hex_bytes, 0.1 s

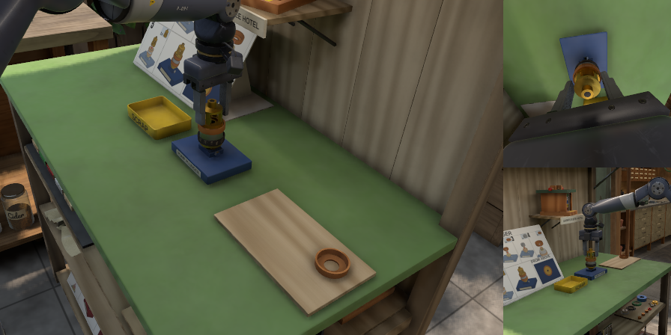R -47 461 831, -1 100 0, -70 -1 -72, 53. Base. Camera 1436, 4 58 82, 100 -7 0

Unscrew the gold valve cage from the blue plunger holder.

8008008007FD80184AE27800800800
